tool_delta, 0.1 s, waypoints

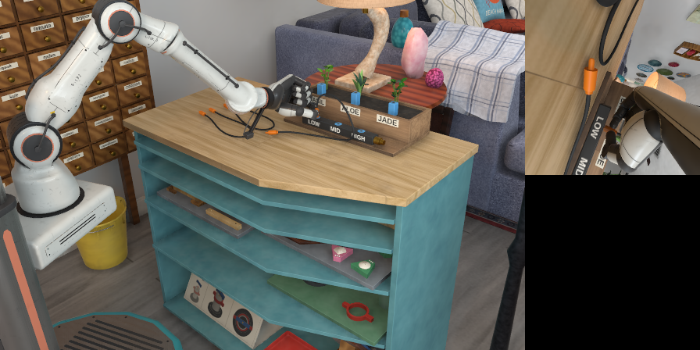R 145 678 1631, 94 34 0, 0 -1 100, 0, tips 25 48 154, 26 76 156, 9 64 88, -14 61 79, -32 60 71. Camera 738, -2 48 88, 100 5 0

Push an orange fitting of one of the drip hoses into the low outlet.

R510500503500500500501t502512495i502489494m500500500r499501499l501500500
